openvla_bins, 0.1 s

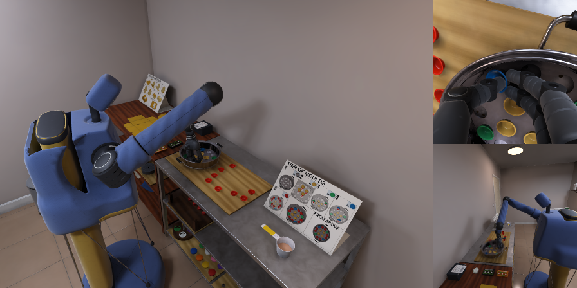R -134 126 1789, 16 91 38, -77 -12 63, 0, tips 0 -10 176, 15 11 178, -15 10 178. Base. Camera 1093, 2 -85 -52

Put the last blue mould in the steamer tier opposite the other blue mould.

128 128 128 128 128 128 10 128 127 128 128 129 128 128 129 128 128 128 128
